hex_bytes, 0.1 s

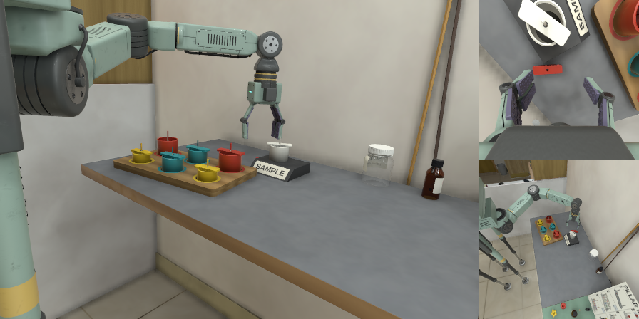R 73 189 951, 0 100 -1, -93 -1 -36, 88. Base. Camera 273, 2 27 96, 100 -6 0

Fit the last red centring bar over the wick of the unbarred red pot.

80479E87B7FF8037D2452800800800
